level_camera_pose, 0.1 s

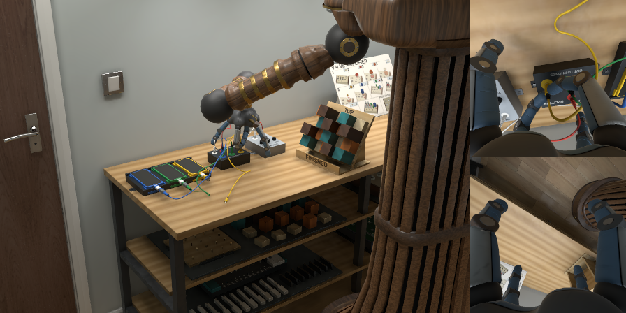R 886 655 2239, 0 100 0, -93 0 -38, 195, tips 0 -110 179, 109 0 179, 0 109 179, -109 0 179. L 17 874 2139, -8 100 3, -32 0 -95, 6, tips 0 12 161, 116 0 176, 0 -13 161, -119 0 176. Base. Camera 938, 0 39 92, 100 1 0
R721664810500600500407500462195t500500500i500500500m500500500r500500500 L504719785492600503468500405006t500500500i500500500m500500500r500500500 B500500500

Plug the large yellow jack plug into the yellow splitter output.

L504720785492600503468500405000t500487490m500520484
